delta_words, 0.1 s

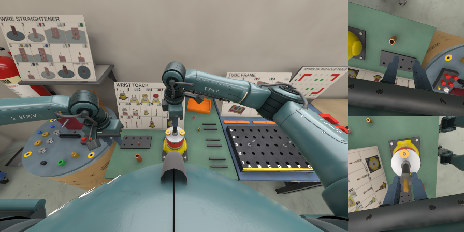R 3 382 307, 1 100 0, 8 0 -100, 23. L -243 426 233, 0 100 0, -100 0 -1, 30. Base. Head 0 49. Camera 645, 0 75 66, 100 0 0

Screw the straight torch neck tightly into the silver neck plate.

R right 0 tipaway 0 open 10 L right 0 B500500500 E500500
